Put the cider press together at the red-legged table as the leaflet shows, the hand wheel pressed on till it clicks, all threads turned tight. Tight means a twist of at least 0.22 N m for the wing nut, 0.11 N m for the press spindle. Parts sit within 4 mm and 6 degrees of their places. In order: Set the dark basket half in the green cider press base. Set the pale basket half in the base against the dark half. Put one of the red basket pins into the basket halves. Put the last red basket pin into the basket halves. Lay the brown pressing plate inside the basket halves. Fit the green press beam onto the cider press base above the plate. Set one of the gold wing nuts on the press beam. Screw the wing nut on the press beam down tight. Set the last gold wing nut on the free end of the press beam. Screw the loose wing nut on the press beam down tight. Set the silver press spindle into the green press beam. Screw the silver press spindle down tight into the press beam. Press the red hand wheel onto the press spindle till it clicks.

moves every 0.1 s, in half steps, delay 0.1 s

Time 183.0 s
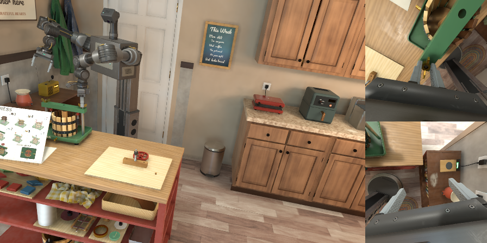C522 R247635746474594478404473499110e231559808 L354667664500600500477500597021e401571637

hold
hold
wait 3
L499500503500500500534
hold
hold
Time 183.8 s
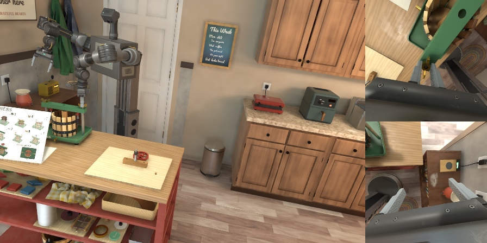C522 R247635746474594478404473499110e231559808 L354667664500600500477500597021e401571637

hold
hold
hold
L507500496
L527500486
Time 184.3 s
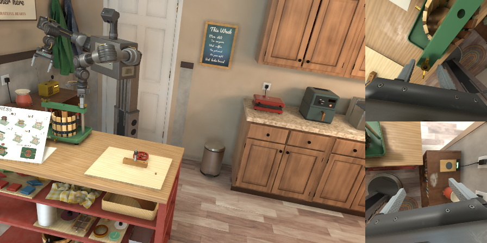C522 R247635746474594478404473499110e231559808 L354667665500600500477500597055e401571637

L542500476
L547500469
L533500463
L514500458
L494500457
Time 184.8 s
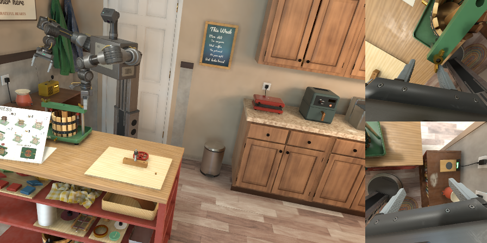C522 R247635746474594478404473499110e231559808 L362667659500600500477500597056e411572635

L473500460
L459500469
L450500484
L448500499
L453500520
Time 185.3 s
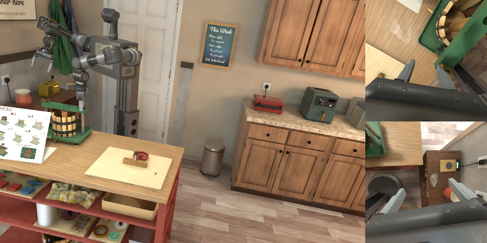C522 R248635746474594478404473499110e231559808 L356667651500600500477500597055e408572635

L466500533
L486500542e472496508
L504500545e488496503
L525498541e506496499
L541500531e523496495
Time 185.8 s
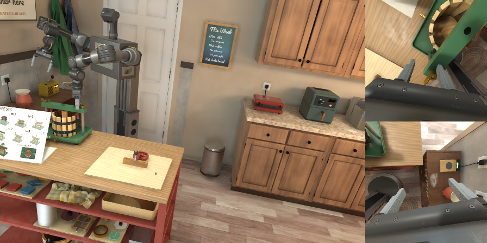C522 R247635746474594478404473499110e231559808 L350667658500600500477501597055e400572637

L550500516e537498491
L552500501
L546500483
L537502468502500499500
L517502459
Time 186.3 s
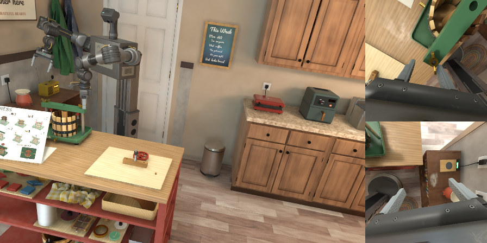C522 R247635746474594478404473499110e231559808 L360667661500600500477500597055e408572635

L496500455
L475500459
L461500468
L450500484
L448500499
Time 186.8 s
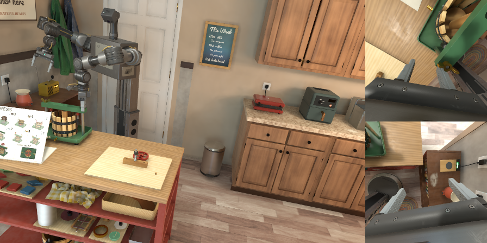C522 R248635746474594478404473499110e231559808 L359668652500600501477499597055e411573635

L452500518
L465500531
L486500542
L504500545e484496505
L524500542e504494500
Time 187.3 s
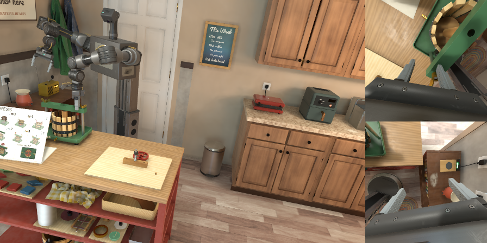C522 R247635746474594478404473499110e231559808 L349668656500600500477500597055e401573637

L539500532
L548500517
L552500501
L548500482
L538500470
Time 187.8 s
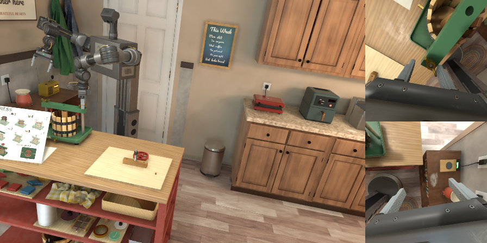C522 R247635746474594478404473499110e231559808 L357668662500600500477500597055e406573635

L517500459
L496502455
L476502458
L461500468
L451500481
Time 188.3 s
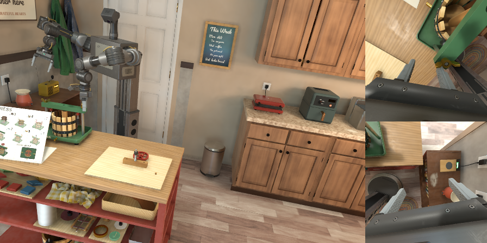C522 R247635746474594478404473499110e231559808 L361668653500600501477499597055e412573634

L447500498
L451500516
L463500532e457498510
L484500543e474492507
L504500545
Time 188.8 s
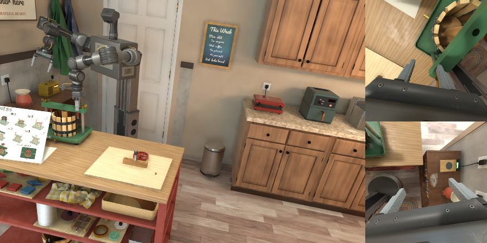C522 R247635746474594478404473499110e231559808 L350668654500600500477500597055e402573636

L524500542
L537498533
L548500517
L552500501
L549500484
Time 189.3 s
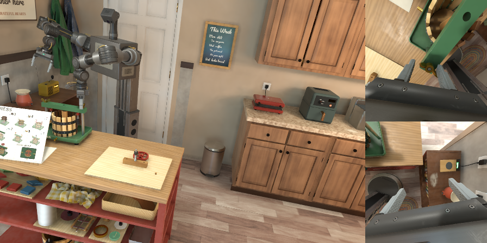C522 R247635746474594478404473499110e231559808 L355668662500600500477500597055e403573636

L536500471
L517502459
L499502456
L479502459
L463500467
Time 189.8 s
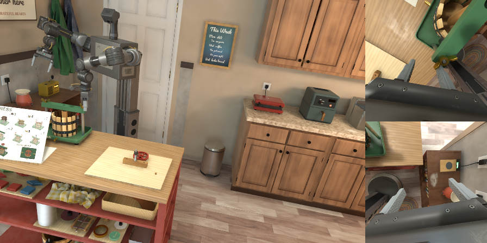C522 R247635746474594478404473499110e231559808 L362668655500600500477500597055e412573634

L451500481
L447500498
L451500516
L462500530
L481500542
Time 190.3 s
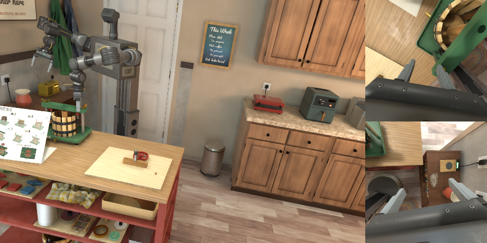C522 R247635746474594478404473499110e231559808 L352669652500600500477500597055e404574636

L500500545e486492504
L523500540e503492501
L539500532
L548500520
L545500508500496500500
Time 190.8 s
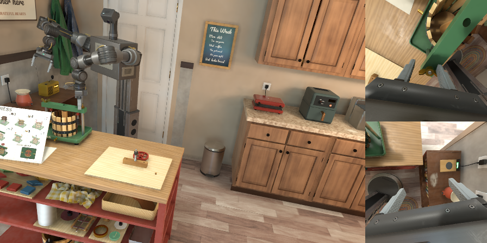C522 R247635746474594478404473499110e232559808 L353669661500600500477500597055e402573636

L520500506500486500500
L494498509500476500485
L475498513502470499500
L474498511502472499500
L484500508500482500500
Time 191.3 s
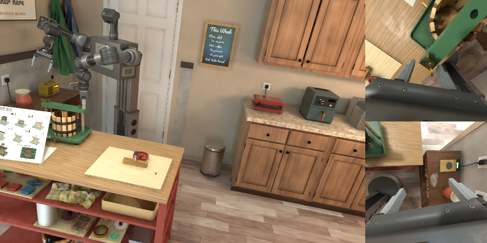C522 R248635746474594478404473499110e232559808 L356668664500600500464500593051e403574636

hold
hold
L503500501500500500460
hold
hold
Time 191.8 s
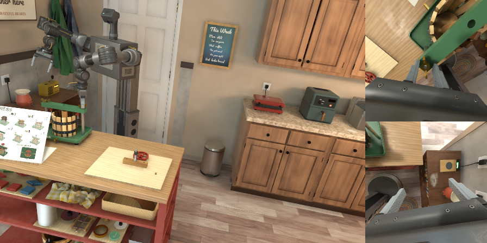C522 R248635746474594478404473499110e232559808 L354668665500600500457500590026e401574636

L497500502
hold
hold
hold
L497500502500518500500
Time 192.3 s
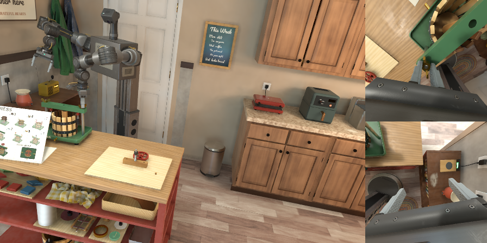C522 R248635746474594478404473499110e232559808 L354668664500600500457500590020e401574636

L497500502500534500500
L497500502500546500500
L497500502501546502500
L497500502501546502500
L497500502501546502500
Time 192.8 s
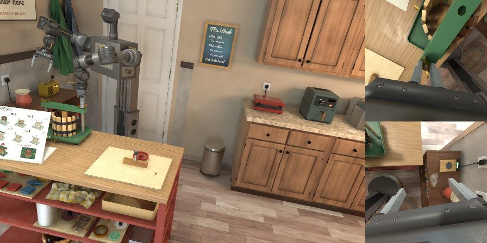C522 R247635746474594478404473499110e232559808 L354669664500600500484500599020e401574636

L497500502500546500500e496494500
L497500502500546500500
L497500502500546500500
L497500502501546502500
L497500502501546502500
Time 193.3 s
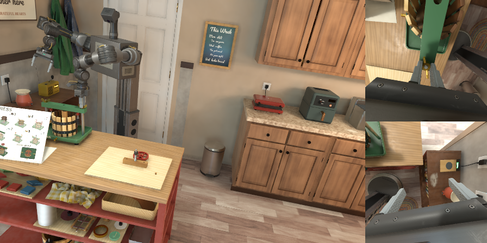C522 R247635746474594478404473499110e231559808 L354669664500600500522500598020e401573637

L497500502501548502500
L497500502500548500500e497494502
L498500501500548500500
L498500501500548500500
L498500501500546500500
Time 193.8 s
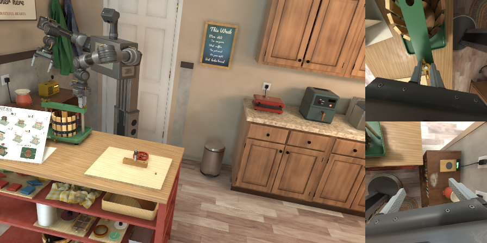C522 R247635746474594478404473499110e231559808 L354669664500600500556500583020e400572637

L500500500500532500500
hold
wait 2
L499500498500504500523
hold
hold
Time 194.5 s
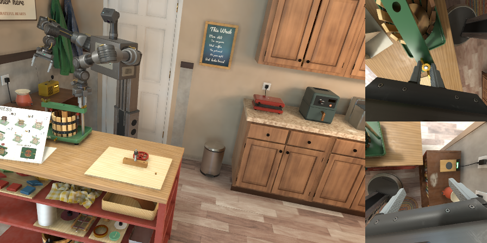C522 R247635746474594478404473499110e231559808 L354669665500600500569499572021e400572637

hold
L500500500
hold
hold
hold
L500482500
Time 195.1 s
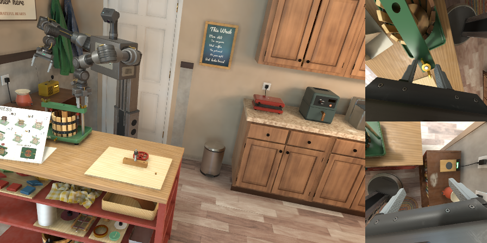C522 R247635746474594478404473499110e231559808 L354669664500600500570500571044e400572637

L500462500e508464505
L502440499
L508432497498496501500
L527428483496486505500
L549436465492474510500
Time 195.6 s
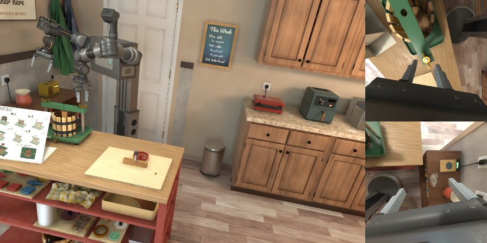C522 R247635746474594478404473499110e231559808 L355657664499600499569501572044e403564638

L569460448483460518500
L579486437475448525504
L586508433475438527500e609514494
L587518435478432525500
L587526439488428519500
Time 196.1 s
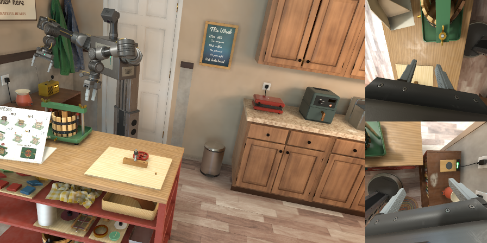C522 R248635746474594478404473499110e231559808 L372651650486597480533523591048e427560637

L588532441497424514500
L588534441503422512500
L586534445506422513500
L584534446505424516500e586534522
L582534447502424515500
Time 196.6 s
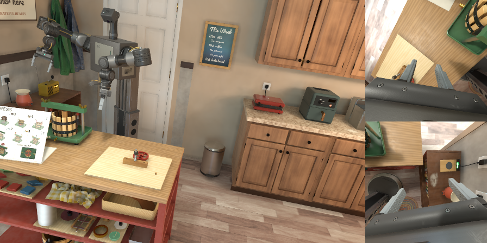C522 R247635746474594478404473499110e231559808 L393659636490595472468524592048e451570638

L579532449502424515500
L578530452502424515500
L580532451501424516500
L581534448499422517500
L582534447499422517500
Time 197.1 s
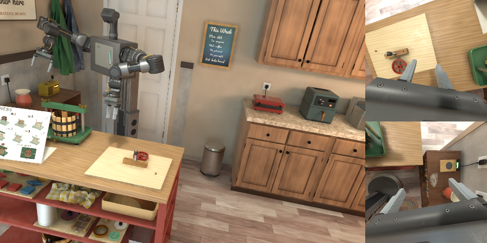C522 R247635746474594478404473499110e231559808 L413667624496595469417514553048e470578645

L584534446500424519500
L586534445500424519500
L588538445502424518500
L589542447514428515500
L588544452527434514500
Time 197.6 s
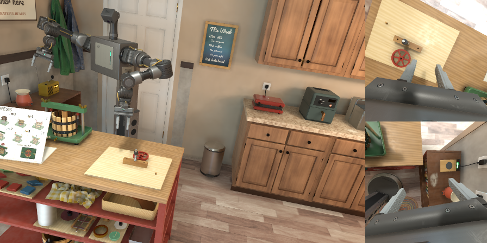C522 R247635746474594478404473499110e231559808 L434676610502595470400499491048e483586653

L582546454536440513500
L577548457537448510500
L566550462529460508500
L554550469518472506500
L535546481508484502500
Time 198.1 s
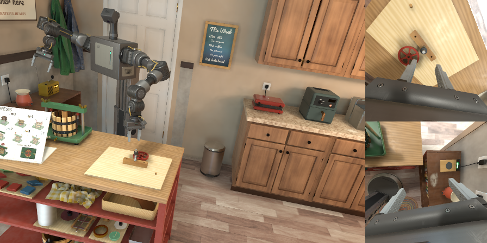C522 R247635746474594478404473499110e231559808 L453688600500600498414499449048e478588650

L518538491503492501500
L506526499
L500514500
hold
hold
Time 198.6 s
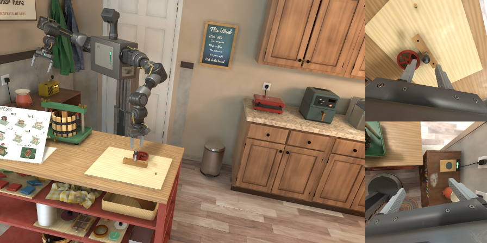C522 R247635746474594478404473499110e231559808 L456696598499600501417500444048e474592647

L500500500
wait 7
L500516500499500498500
L502534499
L502554499
L502560499
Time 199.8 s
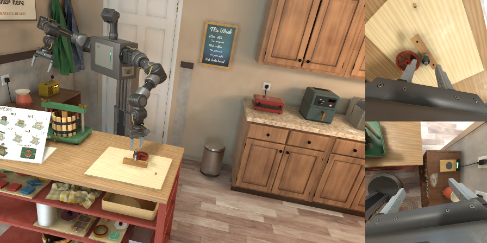C522 R247635746474594478404473499110e231559808 L456699598500600500417500444048e473593646

L500552500
L502538499
L500520500
hold
hold
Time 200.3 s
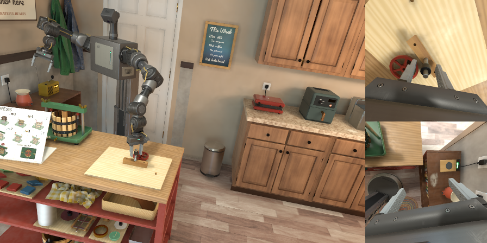C522 R247635746474594478404473499110e231559808 L456710598500600500417500444048e468599644

L500498500500500500460
L500500500500500500460
L500500500500500500460
L500500500500500500460
hold
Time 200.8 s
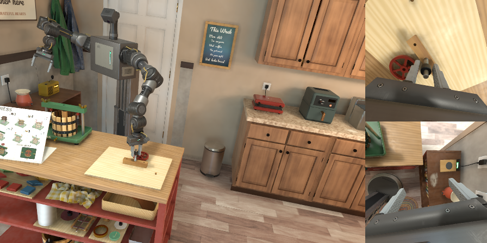C522 R247635746474594478404473499110e231559808 L456710598500600500417500444027e468599644

hold
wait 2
L501480502
L501458502
L498430501
L495412503500498500500
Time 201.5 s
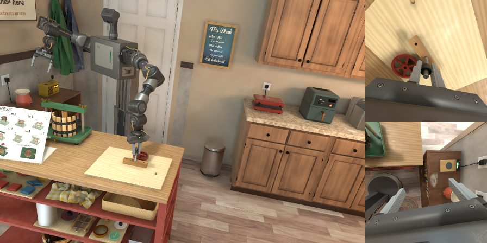C522 R247635745474594478404473499110e232559808 L457705598500600500417500444023e470597645

L482394509497496499500
L466384517492494498500
L441384527480490498500
L421394535467486497500
L401410542458480500500
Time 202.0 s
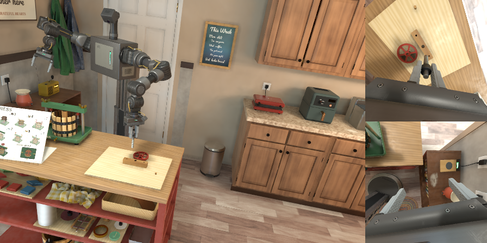C522 R247635746474594478404473499110e231559808 L449679601502600490420495440023e481588651

L387424546457476506500
L377440555471472513500e467476478
L373454560490472518500e440474457
L370464564501468521500e421464448
L370468567505466523500e406454447
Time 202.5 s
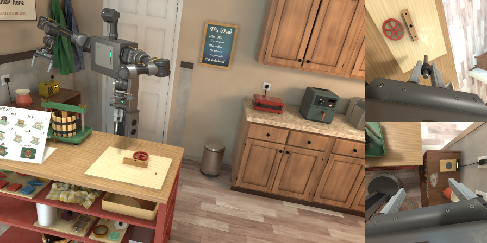C522 R247635746474594478404473499110e231559808 L421663614499594467436474427023e479583650

L371468568508464524500e397438451
L371466568509464525500e389438458
L369466569510462524500e379434464
L369466569510462524500e371434474
L371466568512462523500e370442484
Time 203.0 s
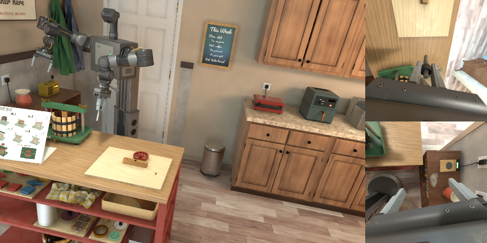C522 R247635746474594478404473499110e231559808 L389655630490595470468469411023e454570639

L369466569512462523500e370452491
L371466568514464522500e375460500
L370466571514464522500e377466506
L371466568515466521500e383466516
L373468569517468516500
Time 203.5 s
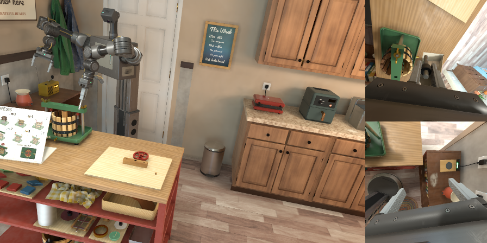C522 R247635746474594478404473499110e231559808 L357647647481595475502475403023e422558637

L380472568524470501500
L389478568533474484500
L402486563534478474500
L413496556528482473500
L433510544516486481500
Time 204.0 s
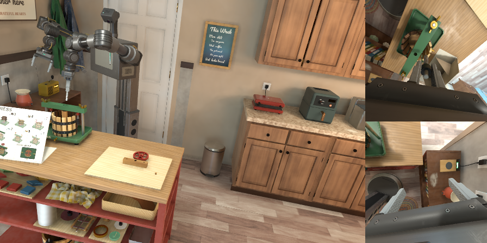C522 R247635746474594478404473499110e231559808 L330642663493600494524496403023e392554645

L451522531508492490500e430516531
L477530516502496496500e465516515
L493528504
L503520498
L502512496
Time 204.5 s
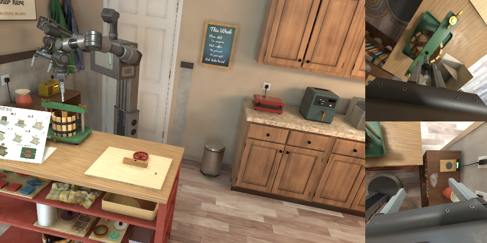C522 R247635746474594478404473499110e232559808 L321648668500600500529499404023e376557651

hold
hold
hold
L501498502
hold
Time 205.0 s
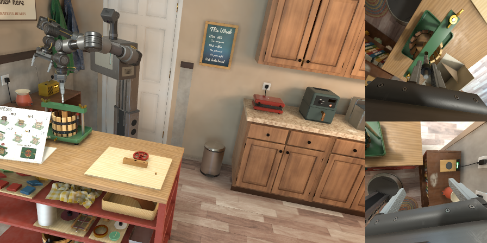C522 R247635746474594478404473499110e232559808 L321649668500600499529499404023e376559651

hold
hold
hold
hold
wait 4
L503502501
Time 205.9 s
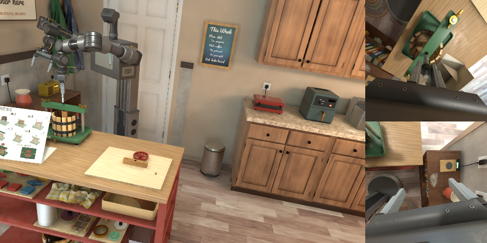C522 R247635746474594478404473499110e232559808 L322649668500600499529499404023e376559651

L504506502
L506510501
L506510501503500501500
L506510501
L504510502
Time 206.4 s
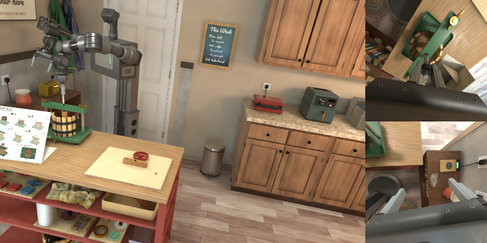C522 R247635746474594478404473499110e232559808 L322651668500600500529500404023e377560650

L501512502
L500512500
L500512500
L500512500
L501512502
